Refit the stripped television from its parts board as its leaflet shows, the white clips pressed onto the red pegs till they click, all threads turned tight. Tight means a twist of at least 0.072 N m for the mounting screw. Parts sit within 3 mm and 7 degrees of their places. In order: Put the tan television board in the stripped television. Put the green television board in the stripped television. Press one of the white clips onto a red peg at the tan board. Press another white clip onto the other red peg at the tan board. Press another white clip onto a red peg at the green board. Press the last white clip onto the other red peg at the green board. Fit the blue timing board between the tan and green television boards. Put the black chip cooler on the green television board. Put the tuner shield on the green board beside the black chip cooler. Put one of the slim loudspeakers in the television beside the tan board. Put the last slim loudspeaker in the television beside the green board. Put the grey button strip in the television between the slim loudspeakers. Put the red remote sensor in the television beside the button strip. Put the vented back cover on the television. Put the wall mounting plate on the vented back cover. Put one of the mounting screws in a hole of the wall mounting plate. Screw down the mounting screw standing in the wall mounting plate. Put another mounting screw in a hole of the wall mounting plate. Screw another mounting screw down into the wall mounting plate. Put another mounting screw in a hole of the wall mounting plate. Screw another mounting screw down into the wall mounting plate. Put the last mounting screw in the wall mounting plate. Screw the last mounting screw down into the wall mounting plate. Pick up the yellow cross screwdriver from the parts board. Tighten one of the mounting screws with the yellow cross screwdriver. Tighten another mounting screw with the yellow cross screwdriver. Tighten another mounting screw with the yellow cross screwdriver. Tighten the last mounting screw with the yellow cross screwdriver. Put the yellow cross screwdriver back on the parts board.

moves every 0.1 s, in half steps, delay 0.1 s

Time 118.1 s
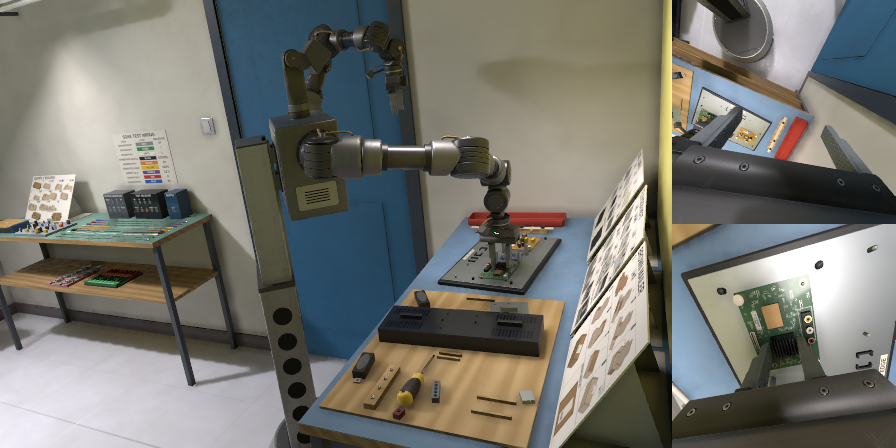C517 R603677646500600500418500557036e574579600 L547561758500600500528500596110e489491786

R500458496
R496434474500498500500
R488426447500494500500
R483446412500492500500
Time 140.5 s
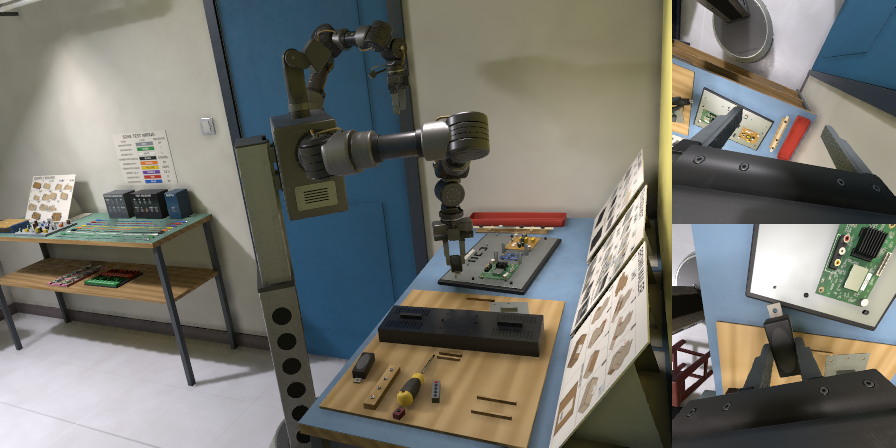C517 R565661629500600500600500492031e568559574 L546561759500600500528500596110e492491786

B500500583
B500500585
B500500585
L498498499 B500500586
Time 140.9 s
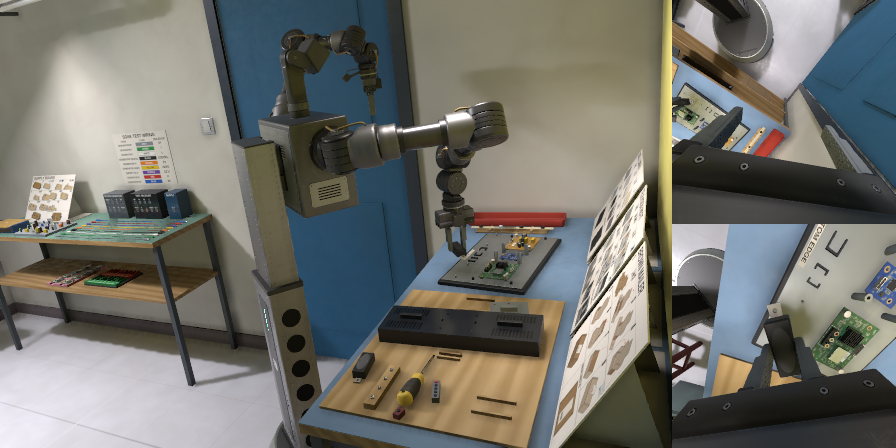C517 R572661657500600500599500516031e587559604 L522561779500600500504500600110e463491792

B500500586
B500500584
B500500583
B500500579
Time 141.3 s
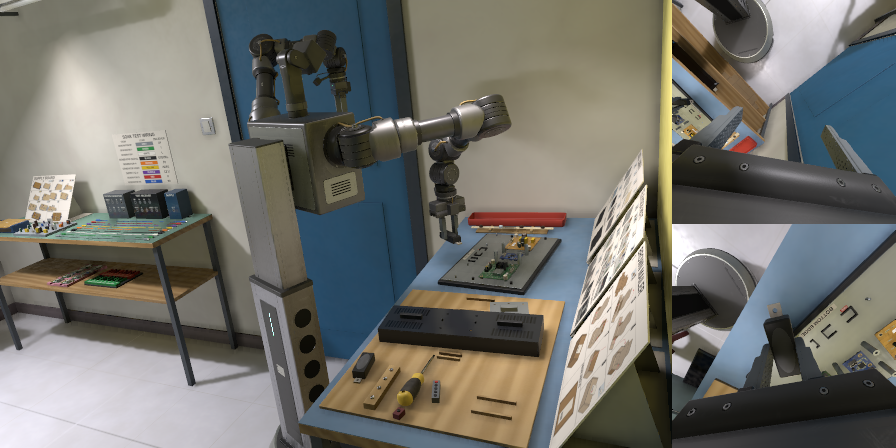C517 R571661687500600500592500540031e599559640 L492561792500600500479500598110e432491791

B500500574
B500500569
B500500565
B500500558
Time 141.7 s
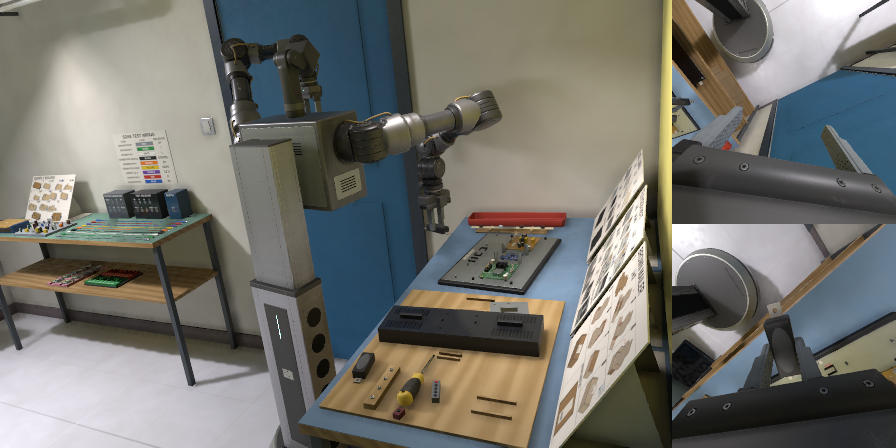C517 R564661711500600500581500558031e602559673 L465561798500600500459500591110e406491783

L503500499 B500500552
B500500544
B500500537
B500500530
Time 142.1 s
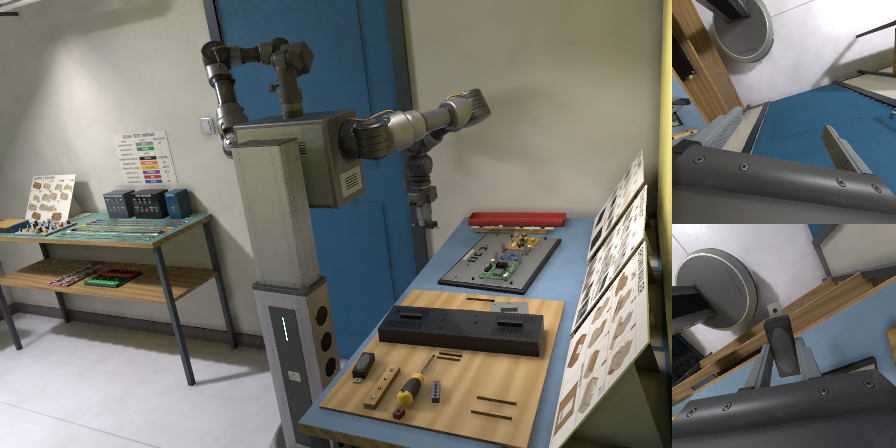C517 R557661727500600500572500570031e600559696 L446561799500600500446500584110e389491775

R501500498 B500500521
B500500512
R502500496 L503500499 B502500504
B512500500
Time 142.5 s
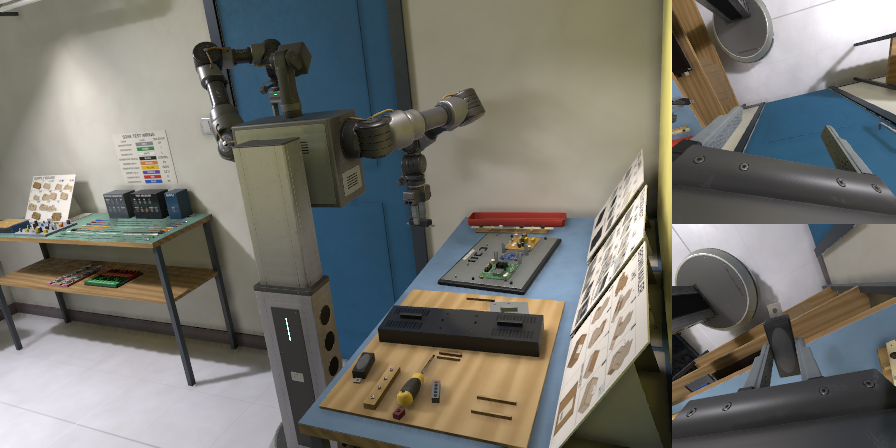C517 R553661733500600500568500573031e598559706 L439561798500600500441500581110e382491770

B527500500
R504502506 B539500500
B541500500
B531500500
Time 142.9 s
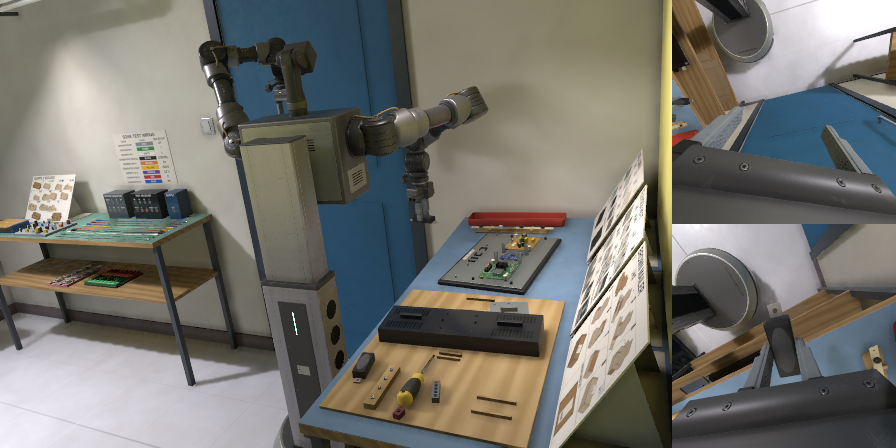C517 R559661742500600500568499573031e602559714 L445561808500600501441500581110e387491778

B516500500
hold
hold
hold
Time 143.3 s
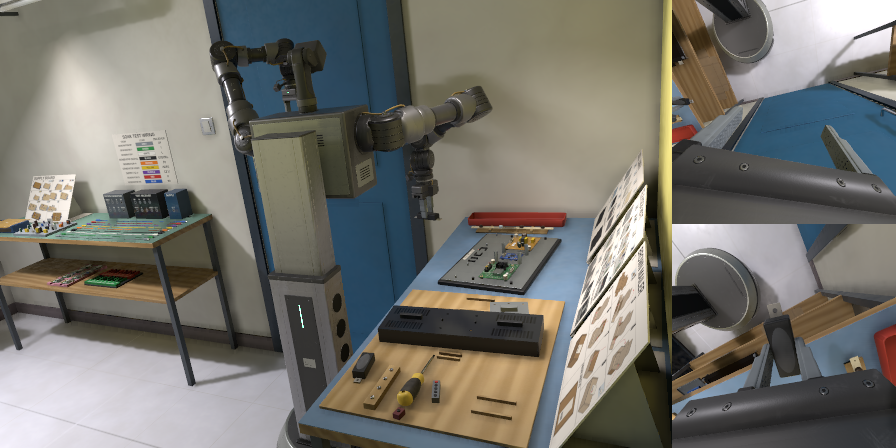C517 R563662750500600499568501573031e606559721 L449561816499600499441500581110e390491785

hold
hold
hold
hold
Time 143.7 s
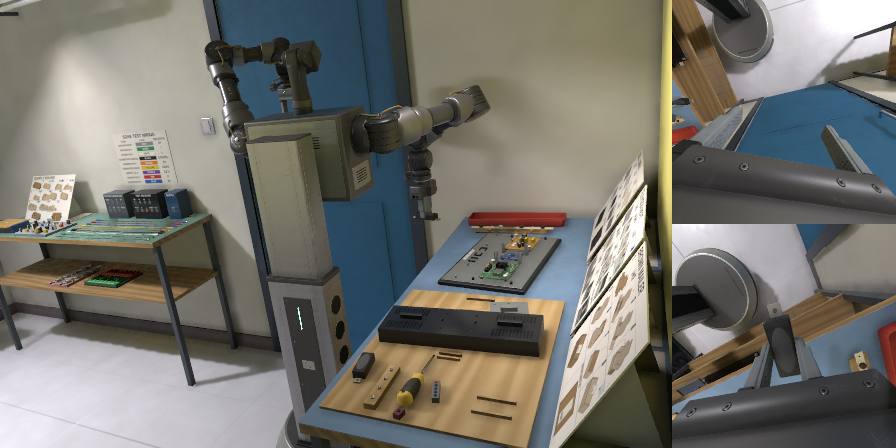C517 R562661748500600500568500573031e606559721 L448561813500600500441500581110e390491785

hold
hold
hold
R529500488500520500500
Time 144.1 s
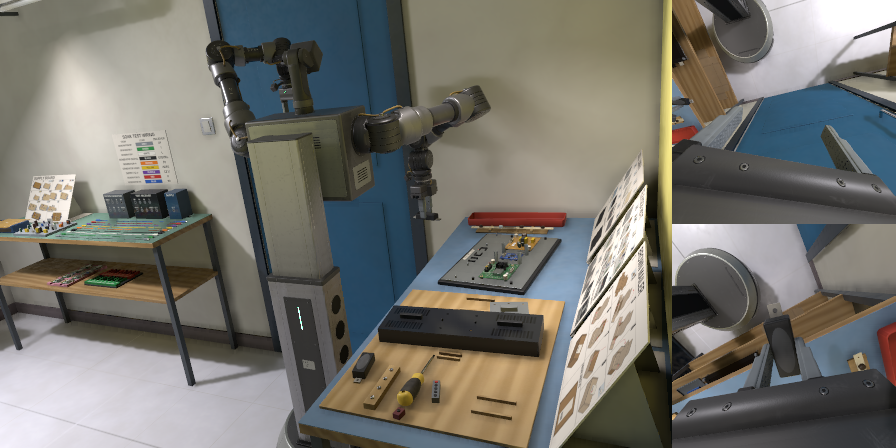C517 R562661747500600500568500573031e606559721 L448560813500600500441500581110e391491786

R560502476500542500500
R590500451500566500500
R604498429500580500500
R610498414500588500500
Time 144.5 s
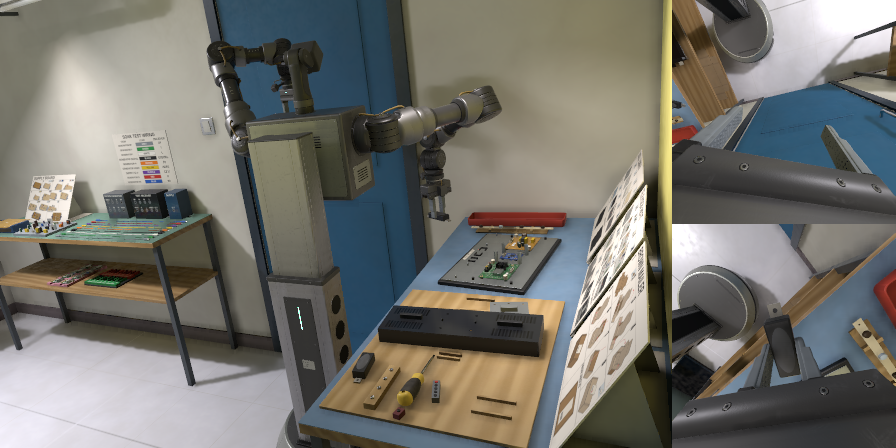C517 R575661741500600500589500547031e612560710 L448561814500600500441500581110e390491786

R609498412500590500500
R609500416498592499500
R608502420498590499500
R599518425499582497500
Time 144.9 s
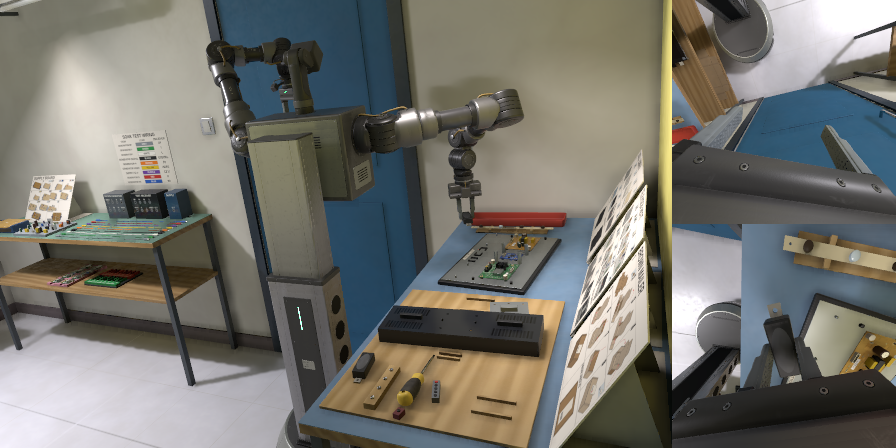C517 R595661725500600500600500491031e621561680 L448561813500600500441500581110e390491786

R585536434499568497500
R555556458501544498500
R525564482501520498500
R505548498
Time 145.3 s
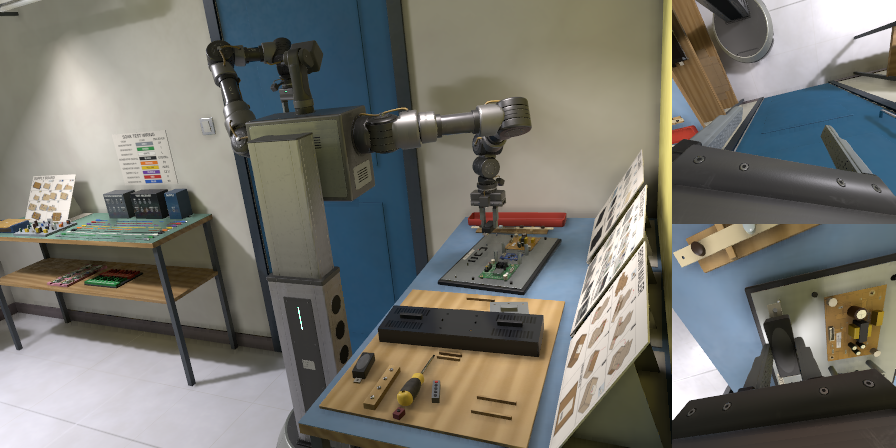C517 R613669711500600500583500444031e621566662 L448561813500600500441500581110e390491786

R499524502500500500500
hold
hold
hold
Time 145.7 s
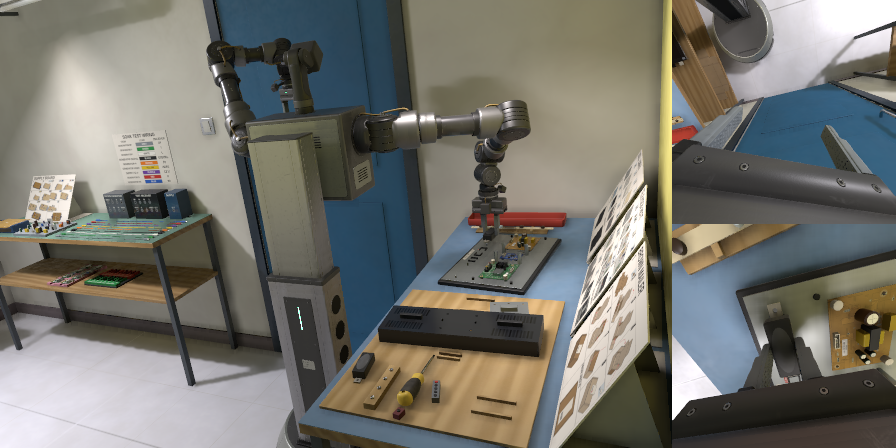C517 R613674712500600500583500444031e621569663 L448561814500600500441500581110e390491786

hold
hold
hold
hold
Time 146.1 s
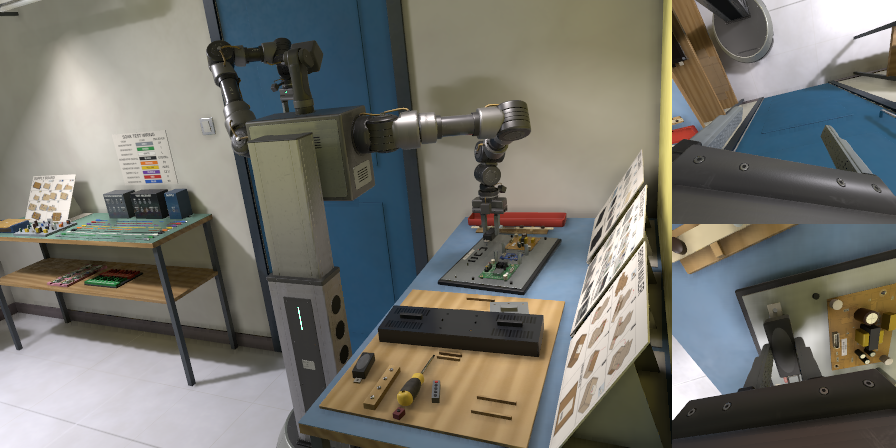C517 R613674711500600500583500444031e621569663 L448561814500600500441500581110e391491786

hold
R500500500
hold
hold
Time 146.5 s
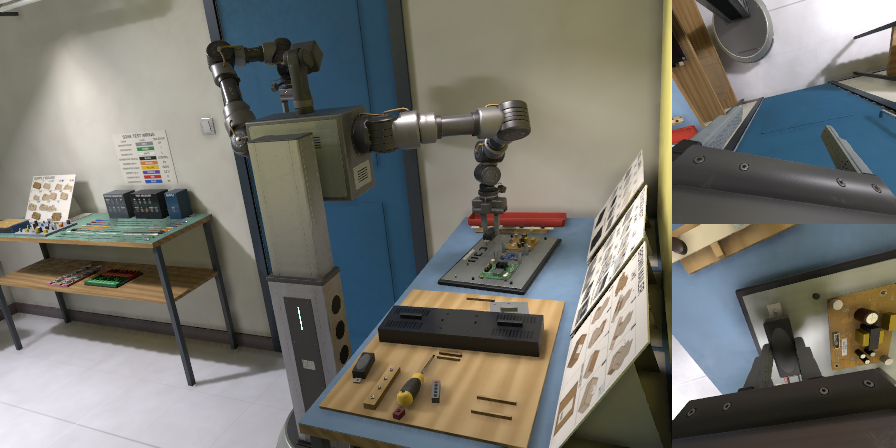C517 R613674711500600500583500444031e621569663 L448561813500600500441500581110e390491786

hold
hold
R497498501
hold
hold
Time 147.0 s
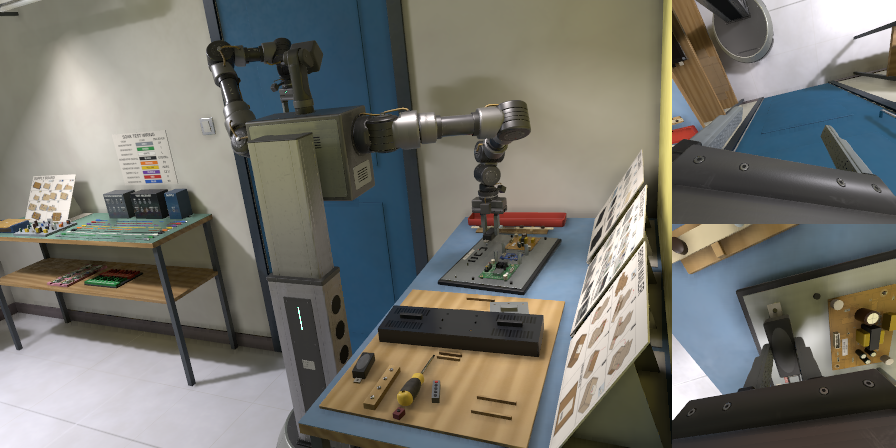C517 R612674712500600500583500444031e621569663 L448561814500600500441500581110e390491786

hold
R501502503
R502506505
hold
hold
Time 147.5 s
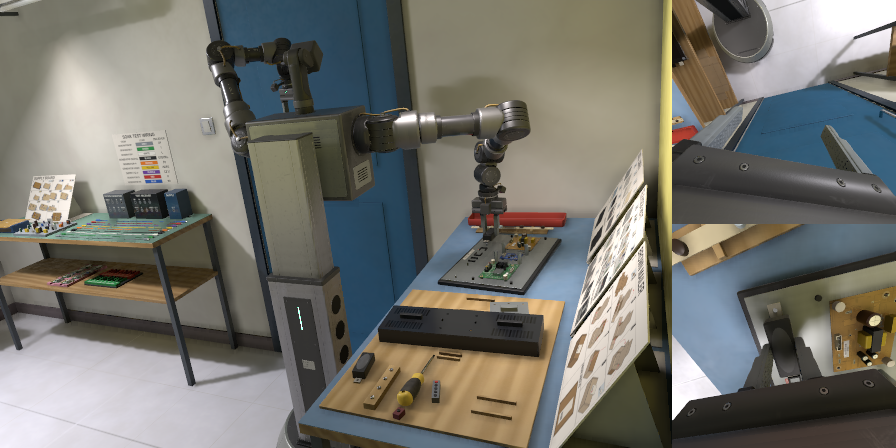C517 R613675712500600500583500444031e621569664 L448561814500600500441500581110e390491786

R500500500
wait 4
R500502500
R502506501
R503508499
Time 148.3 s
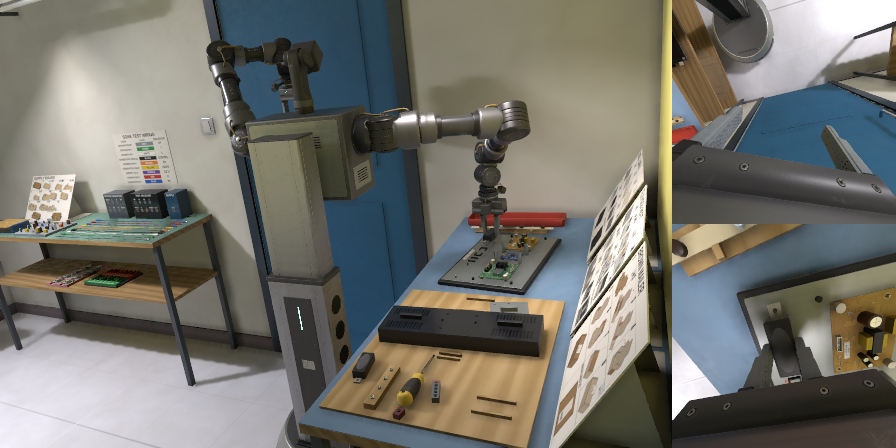C517 R613675712500600500583500444031e621569664 L448561814500600500441500581110e390491786

R500508500e499514497
R500508500
R500508500 L500500500
R500508500
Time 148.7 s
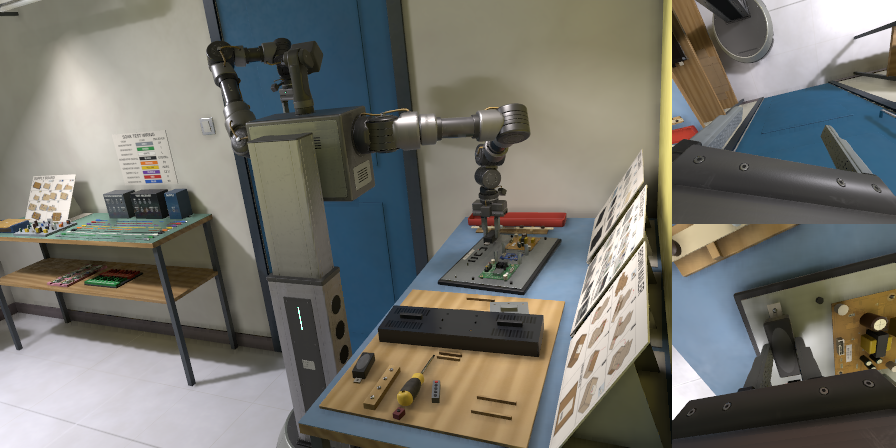C517 R613677712500600500583500444031e621571664 L448561814500600500441500581110e391491786

R500508500
R500506500
hold
hold
R498502499500500500510
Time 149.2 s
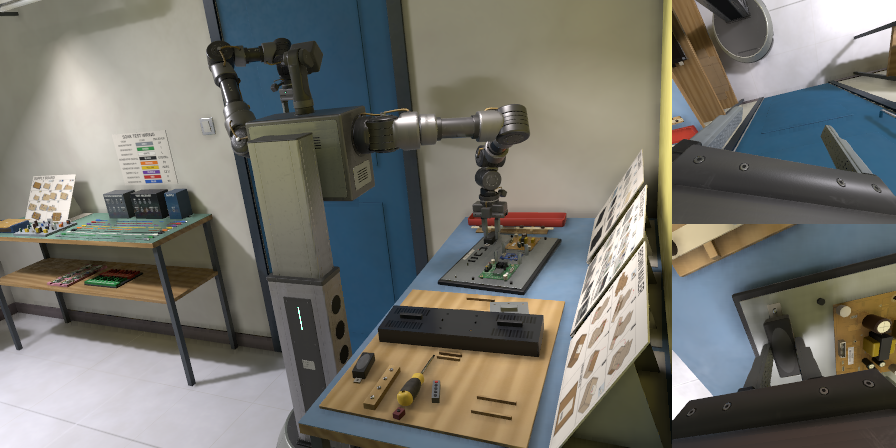C517 R613678713500600500583500444031e621572665 L448561814500600500441500581110e391491786

R498502499500500500509
hold
hold
R500500500
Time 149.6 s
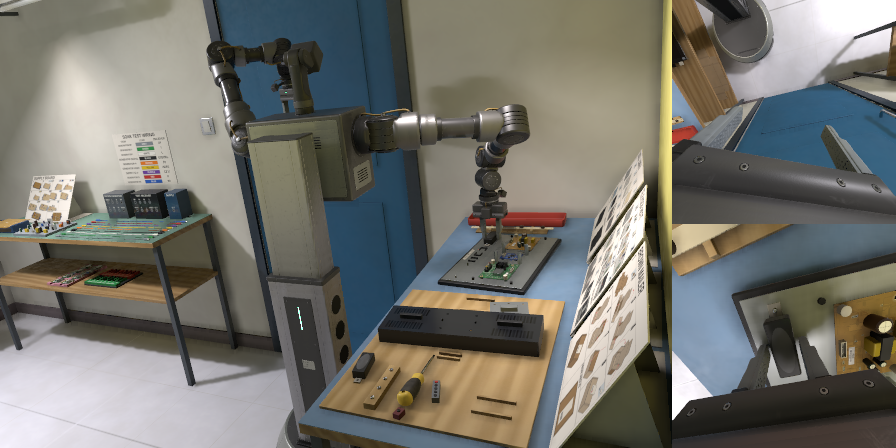C517 R613679712500600499583500444040e621572665 L448561814500600500441500581110e391491786

hold
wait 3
R500476500
R500450496500504500500
R500424474500520500500
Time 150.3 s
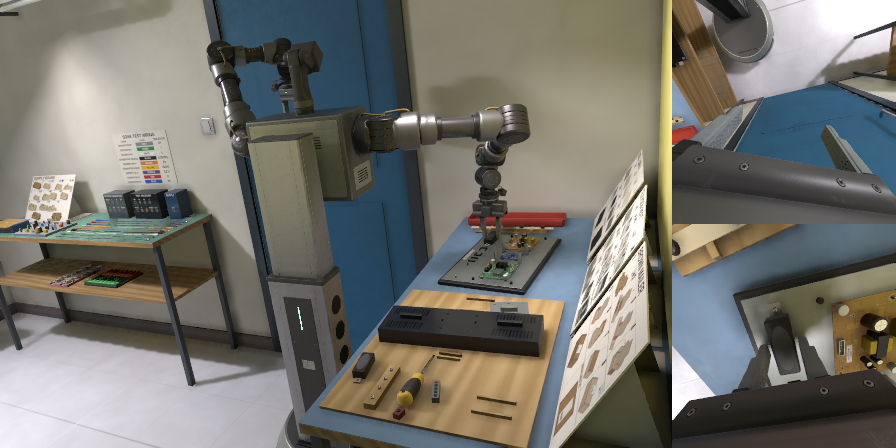C517 R613676713500600500583500444040e621571664 L448561814500600500441500581110e391491786

R500416444500538500500
R500440409500562500500
R498476382500580500500
R500498372499586502500
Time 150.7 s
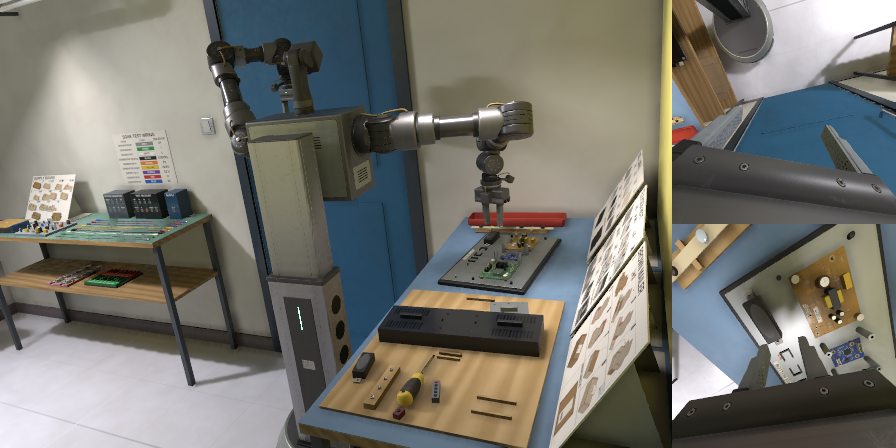C517 R613662699500600500560500420040e619567648 L448561814500600500441500581110e391491786

R500500378499582502500
R498500402498568499500
R497500431498548499500
R500500465500524500500
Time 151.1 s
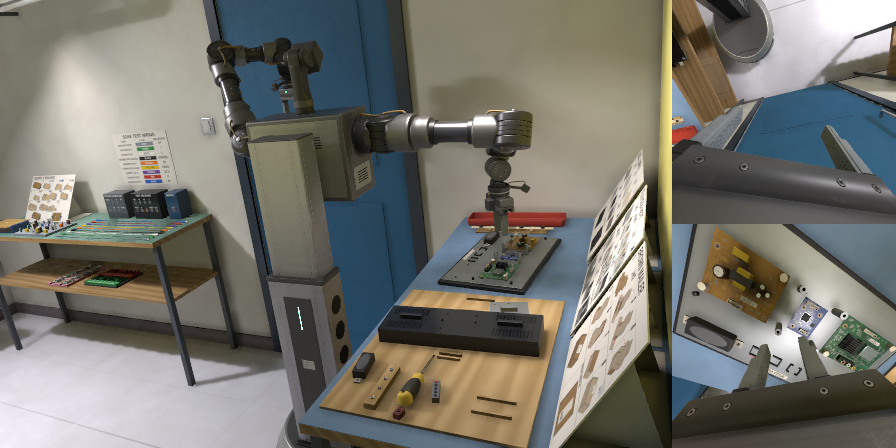C517 R613662676500600500511500401040e610569623 L448561813500600500441500581110e391491786

R500500489500508500500
hold
hold
hold
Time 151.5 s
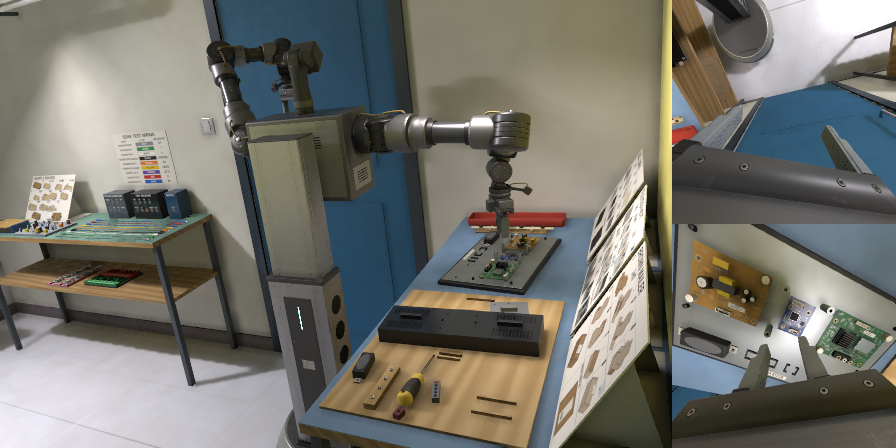C517 R613662674500600500504500400040e607569619 L448561814500600500441500581110e391491786

B501500495
B501500486
B500500476
B500500466
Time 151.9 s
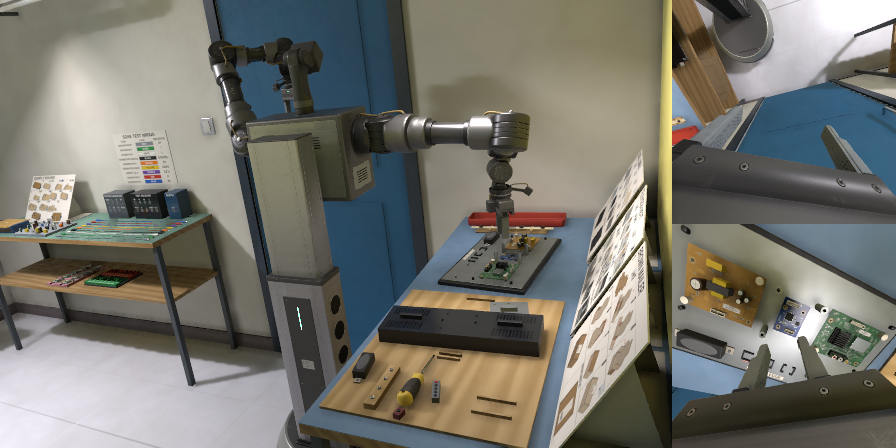C517 R612662671500600500503500400040e606569617 L450561814500600500443500582110e392491787

L503498497 B500500457
R500500496 B500500448
B500500441
L500500500 B500500434
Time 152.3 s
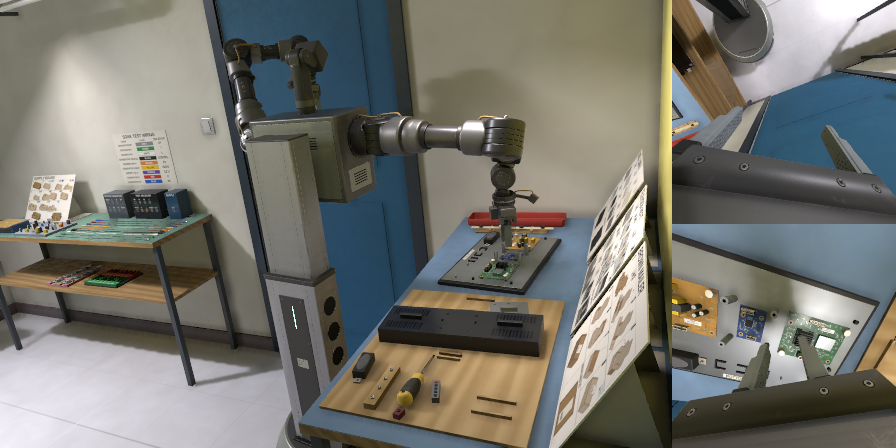C517 R609662650500600500489500401040e597569600 L469561814500600500455500589110e405491794

R500500500 B500500428
B500500423
L501500498 B500500419
R499500497 B500500418
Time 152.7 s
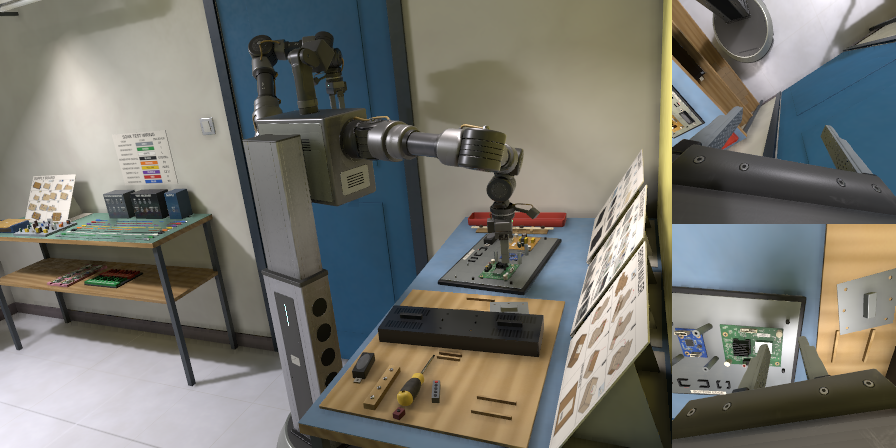C517 R598662619500600500468500405040e576569574 L496561810500600500475500597110e429491804

B500500415
B500500415
B500500417
B500500421
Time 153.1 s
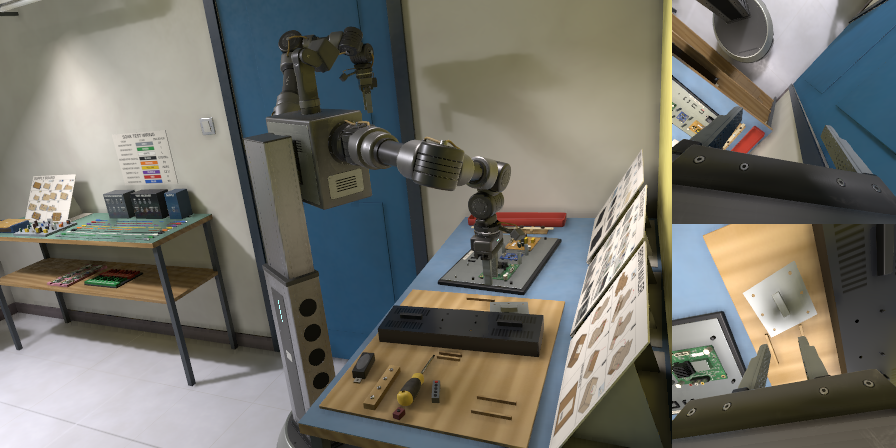C517 R578662588500600500446500416040e546569549 L526561797500600500499500600110e459491808

B500500425
B500500428
B500500434
B500500441
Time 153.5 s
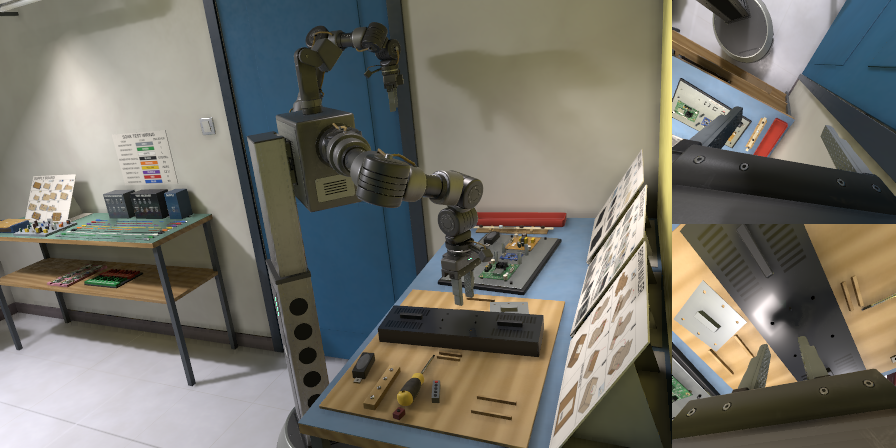C517 R557662567500600500431500428040e514569534 L546561783500600500518500598110e486491805

R502500501 B500500450
B500500458
L498500504 B500500467
R501498503 B500500477
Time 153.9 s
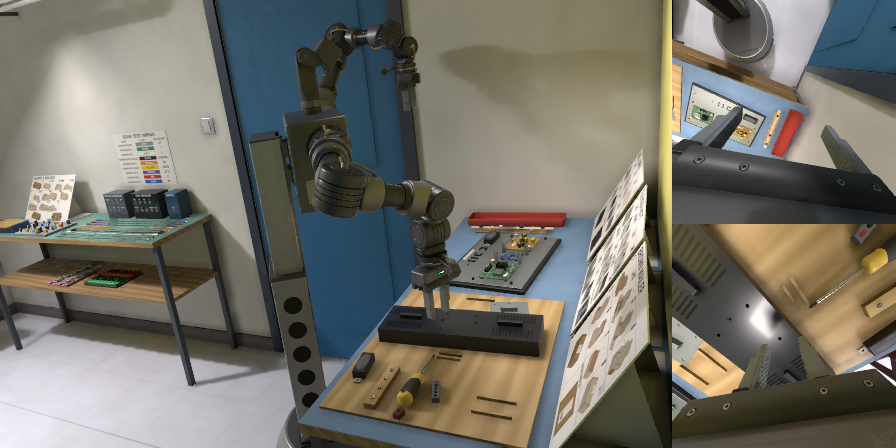C517 R537662553500600500420500440040e490569527 L561561767500600500534500594110e504491800

B500500487
R503500503 L498500504
hold
hold
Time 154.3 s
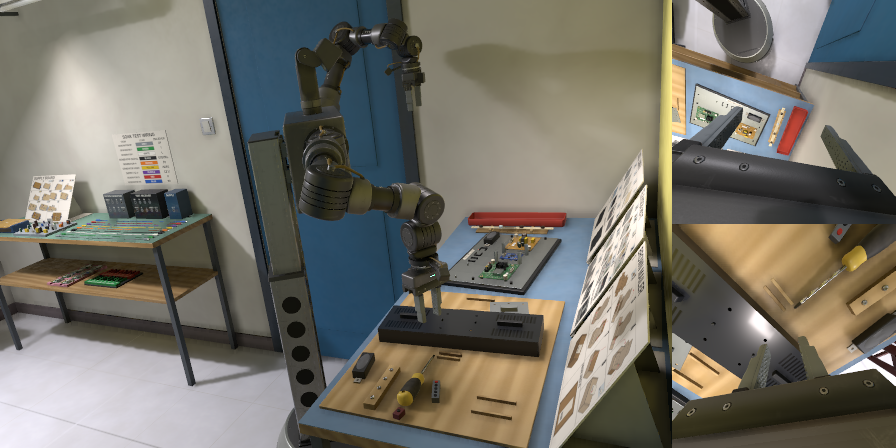C517 R532662551500600500418500443040e483569526 L564561764500600500537500593110e509491798

hold
hold
R479500487500514500503
R457500473500530500505
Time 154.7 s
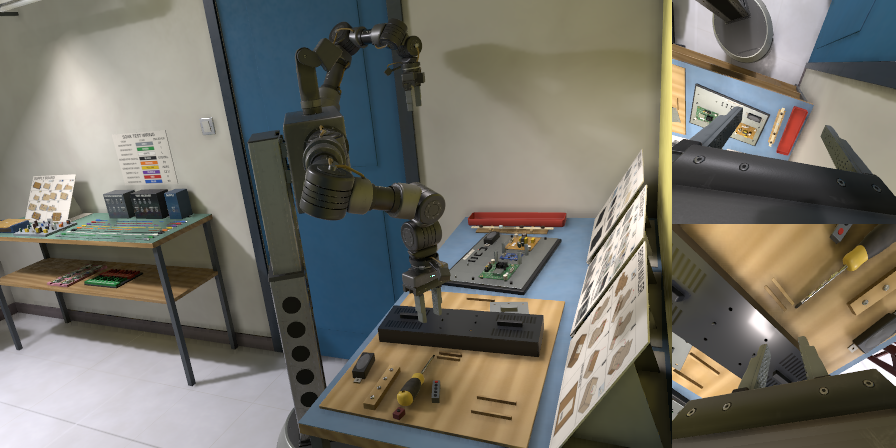C517 R533662551500600500418500443040e484569526 L563561765500600500537500593110e509491798

R429500461500546500500
R411498454500558500504e396486510
R397498452500566500500e381482519
R390498458500568500503e379488529
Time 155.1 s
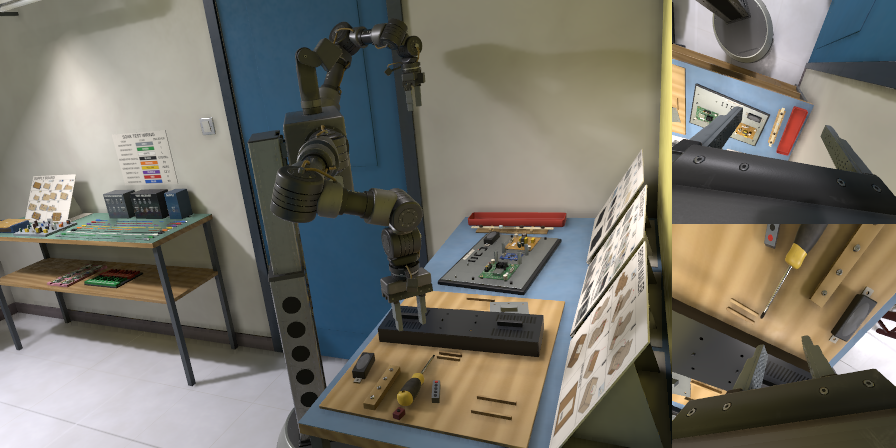C517 R517662542500600500403500476049e468568528 L563561765500600500537500593110e509491798

R389500470500568500500e380494538
R389504479500566500500e384494544
R411524490500554500500e416504538
R435548499500538500500e447520528
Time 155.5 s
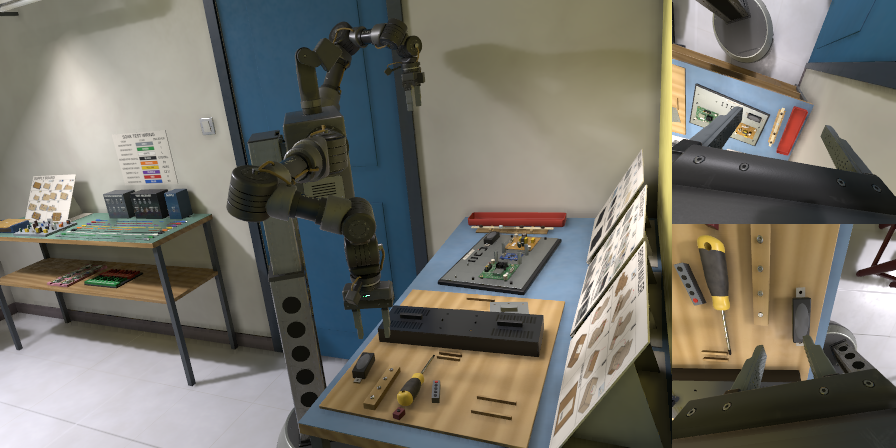C517 R495663537501600500403500523052e443566535 L563561765500600500537500593110e509491798

R469552502500520500500
R487544499499508502503
R498526499
R500512500
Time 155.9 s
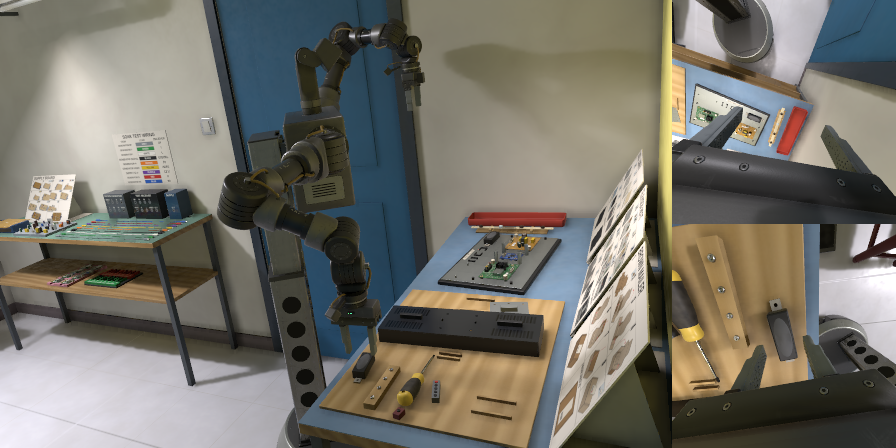C517 R489673537500600500407500536052e437570539 L563561765500600500537500593110e509491798

hold
hold
hold
hold
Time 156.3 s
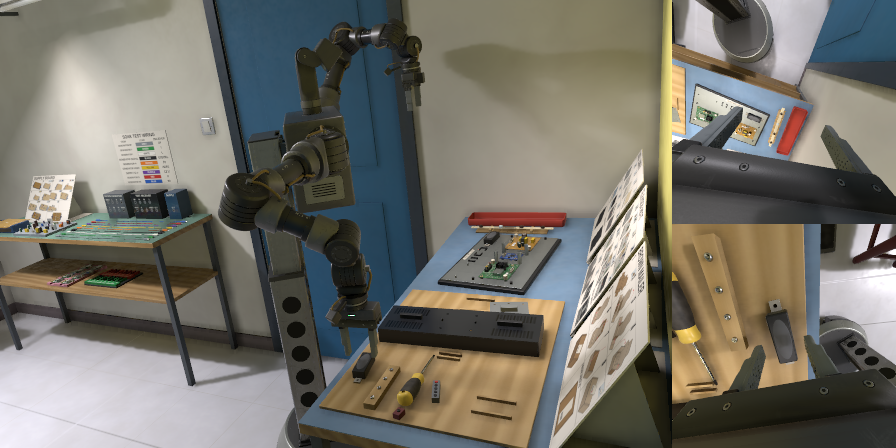C517 R488673537500600500407500536055e437571538 L563561765500600500537500593110e509491798

hold
hold
hold
R497500501
hold
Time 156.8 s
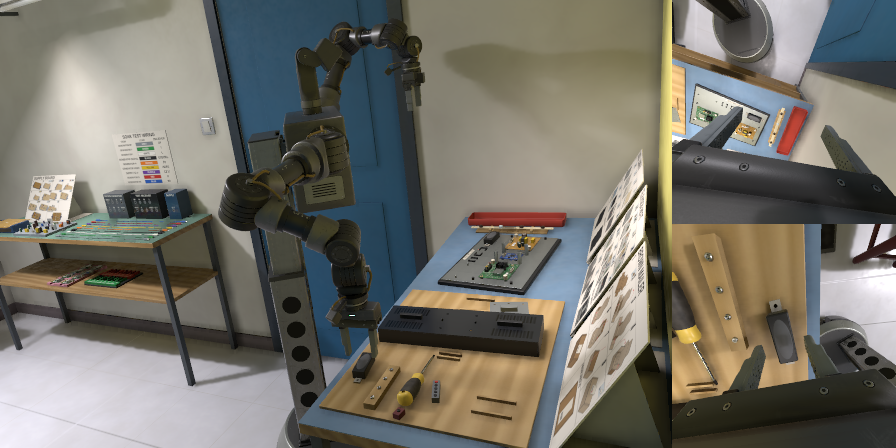C517 R488673537500600500407500536055e437571538 L563561765500600500537500593110e509491798

hold
hold
R501516498500500500487
R501532498500500500485
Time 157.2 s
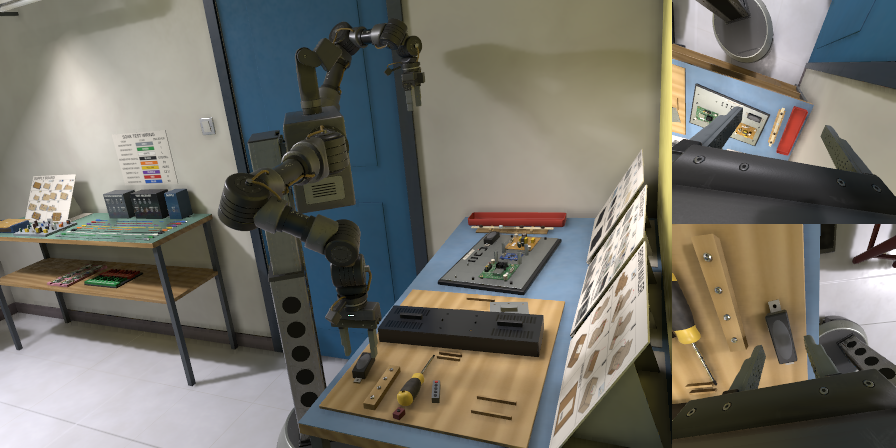C517 R488674537500600500407500536055e437571538 L563561765500600500537500593110e509491798

R501538498
R500530500e499524502
R498518499e499516502
hold
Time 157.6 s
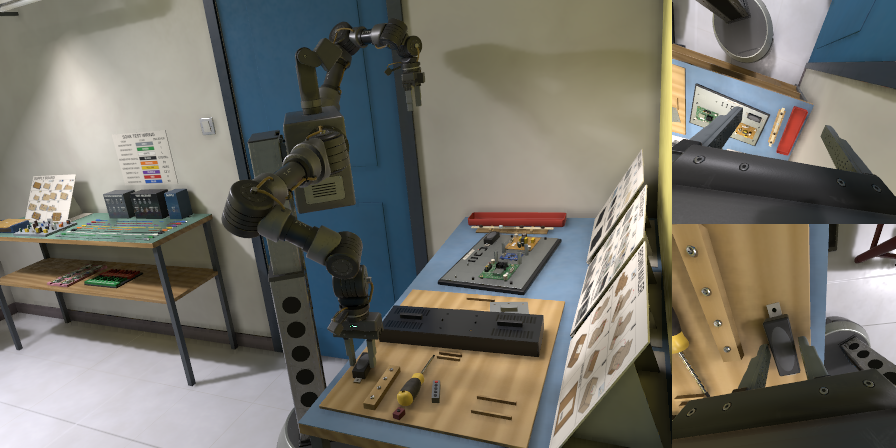C517 R488681537500600500407500536040e439575538 L564561764500600500537500593110e509491798

hold
R502498501500500500480
hold
R500500500
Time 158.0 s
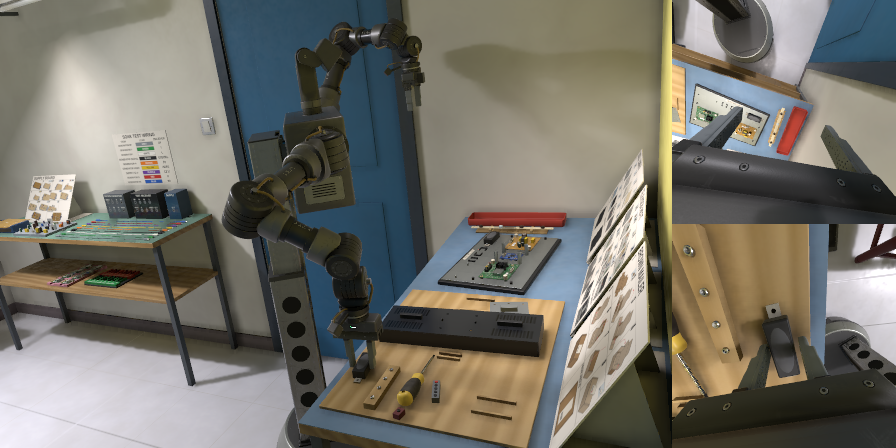C517 R488681537500600500407500535035e439575538 L563561765500600500537500593110e509491798

hold
hold
hold
R500484500
R502462501
